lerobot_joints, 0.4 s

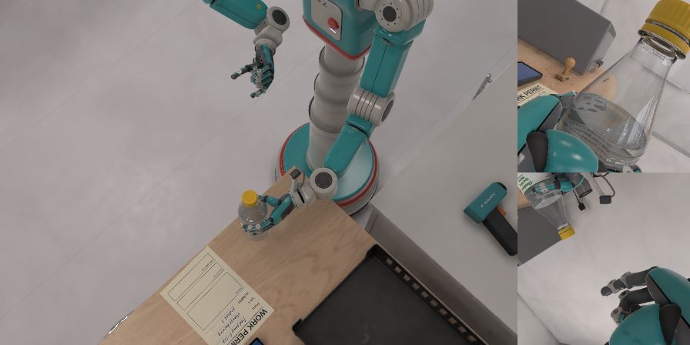R joints 103 19 -135 137 -35 -92 29, 329 15 263, 99 -3 14, 3 100 0, 32, tips 9 2 82, 10 60 82, 4 28 49, -7 26 44, -15 25 40. L joints 23 9 11 65 95 -31 -6, 473 169 121, 58 -81 -9, -82 -58 0, 52, tips 10 -8 83, 13 -71 78, 2 -68 83, -9 -71 79, -19 -73 64. Torso joints 406. Camera 651 484 1155, -22 -32 -92, -73 68 -7
{"right_j1.pos": 102.9, "right_j2.pos": 19.4, "right_j3.pos": -135.5, "right_j4.pos": 136.9, "right_j5.pos": -34.6, "right_j6.pos": -91.6, "right_j7.pos": 29.5, "right_grip.pos": 51, "right_thumb_x.pos": 9.4, "right_thumb_y.pos": 1.7, "right_thumb_z.pos": 81.9, "right_index_x.pos": 9.6, "right_index_y.pos": 59.8, "right_index_z.pos": 82.4, "right_middle_x.pos": 4.3, "right_middle_y.pos": 28.4, "right_middle_z.pos": 49.2, "right_ring_x.pos": -6.7, "right_ring_y.pos": 26.4, "right_ring_z.pos": 44.0, "right_little_x.pos": -14.5, "right_little_y.pos": 25.5, "right_little_z.pos": 39.7, "left_j1.pos": 23.0, "left_j2.pos": 9.1, "left_j3.pos": 10.6, "left_j4.pos": 64.6, "left_j5.pos": 95.1, "left_j6.pos": -31.0, "left_j7.pos": -5.6, "left_grip.pos": 81, "left_thumb_x.pos": 10.2, "left_thumb_y.pos": -8.2, "left_thumb_z.pos": 83.0, "left_index_x.pos": 13.0, "left_index_y.pos": -71.2, "left_index_z.pos": 77.7, "left_middle_x.pos": 2.1, "left_middle_y.pos": -68.1, "left_middle_z.pos": 82.5, "left_ring_x.pos": -8.7, "left_ring_y.pos": -71.1, "left_ring_z.pos": 78.9, "left_little_x.pos": -18.7, "left_little_y.pos": -72.7, "left_little_z.pos": 64.3, "t1.pos": 405.7}

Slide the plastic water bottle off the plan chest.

{"right_j1.pos": 103.2, "right_j2.pos": 19.4, "right_j3.pos": -135.3, "right_j4.pos": 137.3, "right_j5.pos": -34.4, "right_j6.pos": -91.7, "right_j7.pos": 29.3, "right_grip.pos": 51, "right_thumb_x.pos": 9.4, "right_thumb_y.pos": 1.7, "right_thumb_z.pos": 81.9, "right_index_x.pos": 9.6, "right_index_y.pos": 60.0, "right_index_z.pos": 82.4, "right_middle_x.pos": 4.3, "right_middle_y.pos": 28.3, "right_middle_z.pos": 48.5, "right_ring_x.pos": -6.7, "right_ring_y.pos": 26.9, "right_ring_z.pos": 43.4, "right_little_x.pos": -14.4, "right_little_y.pos": 25.5, "right_little_z.pos": 39.8, "left_j1.pos": 17.4, "left_j2.pos": 13.9, "left_j3.pos": 1.6, "left_j4.pos": 77.6, "left_j5.pos": 88.2, "left_j6.pos": -23.0, "left_j7.pos": 11.6, "left_grip.pos": 58, "left_thumb_x.pos": 11.6, "left_thumb_y.pos": -41.3, "left_thumb_z.pos": 72.9, "left_index_x.pos": 13.1, "left_index_y.pos": -63.2, "left_index_z.pos": 79.6, "left_middle_x.pos": 2.5, "left_middle_y.pos": -49.2, "left_middle_z.pos": 81.6, "left_ring_x.pos": -7.7, "left_ring_y.pos": -66.0, "left_ring_z.pos": 80.9, "left_little_x.pos": -18.7, "left_little_y.pos": -71.7, "left_little_z.pos": 65.1, "t1.pos": 404.4}
